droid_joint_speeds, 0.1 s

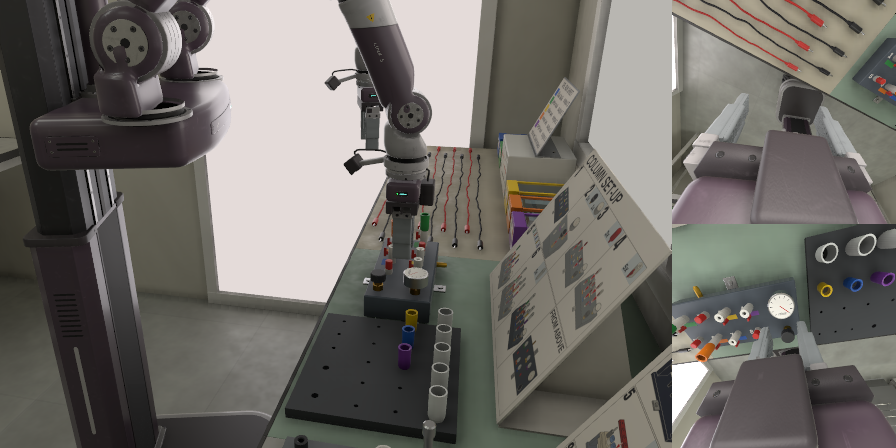R joints 2 32 47 76 1 24 13, 453 -204 909, 1 1 -100, -28 -96 -1, 36. L joints 5 31 24 99 0 26 -5, 444 220 984, 0 0 -100, 0 -100 0, 94. Torso joints 814. Base. Camera 294 -1039 1297, 5 92 -38, 100 -6 -1

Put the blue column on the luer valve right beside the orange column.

[0.55, 0.02, 0.32, -0.40, 0.01, 0.06, -0.56, 0.61, 0.00, 0.09, -0.19, 0.13, 0.00, -0.02, -0.01, 0.00, -0.005, 0.000, 0.000, 0.00]
